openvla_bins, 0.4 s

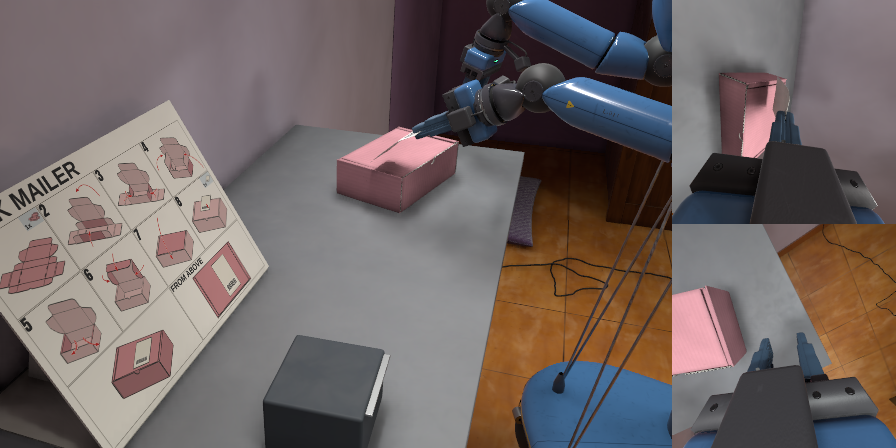R 288 -266 1449, -22 78 59, 60 -37 71, 36. L 153 -166 1178, -74 20 64, -40 -90 -19, 0. Base. Camera 575, 1 -88 -47

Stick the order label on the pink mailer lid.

128 128 128 128 128 128 99 136 97 190 134 132 140 1 128 128 128
